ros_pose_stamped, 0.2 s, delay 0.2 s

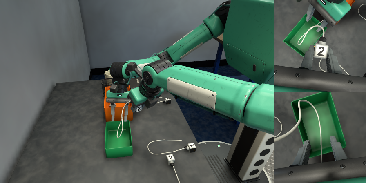R 687 8 102, 14 39 -91, 97 -22 6, 44. L 619 88 213, 21 -44 -87, -92 -40 -2, 26. Camera 722 623 636, -16 -82 -54, -98 20 -2
right_pose: {position: {x: 0.6868, y: 0.0083, z: 0.1022}, orientation: {x: -0.760, y: -0.614, z: -0.183, w: 0.110}}
right_gripper: {position: 0.0445}
left_pose: {position: {x: 0.6194, y: 0.0880, z: 0.2128}, orientation: {x: 0.807, y: -0.534, z: 0.217, w: 0.129}}
left_gripper: {position: 0.0262}

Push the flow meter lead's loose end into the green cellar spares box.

right_pose: {position: {x: 0.6863, y: 0.0078, z: 0.0640}, orientation: {x: -0.771, y: -0.610, z: -0.150, w: 0.103}}
right_gripper: {position: 0.0248}
left_pose: {position: {x: 0.6194, y: 0.0883, z: 0.2128}, orientation: {x: 0.807, y: -0.534, z: 0.217, w: 0.128}}
left_gripper: {position: 0.0005}
